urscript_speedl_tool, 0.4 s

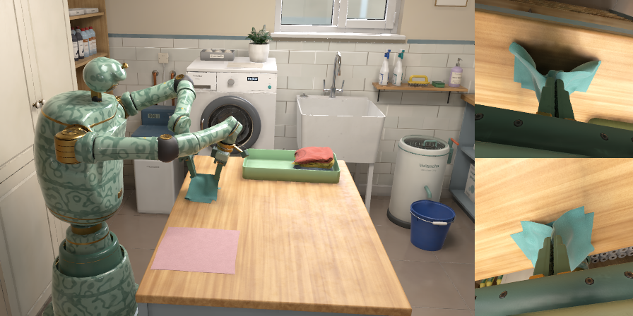R -72 697 1608, -25 97 4, -13 0 -99, 3. L -167 694 1626, 24 97 -4, 14 1 99, 2. Base. Camera 778, 0 36 93, 100 -1 0

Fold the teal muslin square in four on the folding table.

speedl(in_tool([0.011, 0.000, 0.049, 0.01, 0.09, 0.00]), a=5) # right
rq_move(243) # right
speedl(in_tool([0.012, 0.000, 0.057, 0.00, 0.06, 0.00]), a=5) # left
rq_move(255) # left
set_base([0.000, 0.000, 0.000])
